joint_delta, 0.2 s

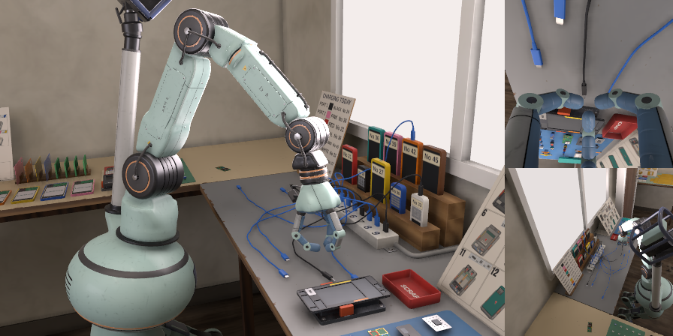R joints 52 11 117 3 34 -32, 252 -373 56, 4 -23 -97, 93 -34 12, 18, tips 0 -17 133, 15 9 132, -15 8 133. Torso joints 177. Base. Camera -208 -1157 515, 34 89 -29, 93 -37 -4

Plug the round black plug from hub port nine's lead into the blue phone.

R497516505483486541501t500500500i499500500m500500500
